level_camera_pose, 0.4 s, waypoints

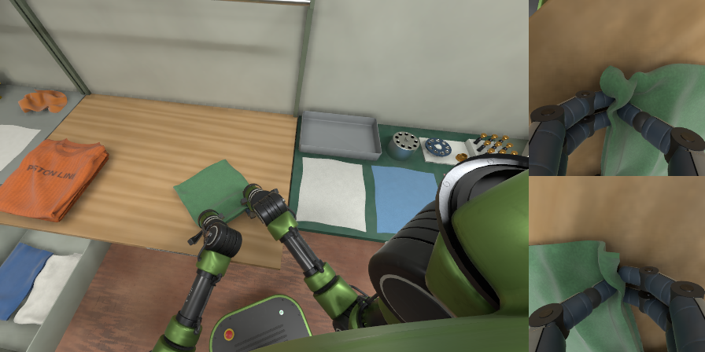R -56 786 391, -19 96 20, 41 26 -88, 1, tips 0 -8 142, 12 10 144, -12 9 144. L -171 785 308, -10 96 26, -62 -26 74, 1, tips 0 9 142, 12 -10 144, -12 -9 144. Base. Head -20 56. Camera 1602, 0 83 56, 100 0 0
R486696348481596520541526412001t500500500i500500500m500500500 L457696327490596526438474574001t500500500i500500500m500500500 B500500500 E500500

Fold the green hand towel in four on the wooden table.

R486697349479595524540530414000t500511495i500491497m500492497 L457697328487595529439469573000t500487495i500510497m500510496
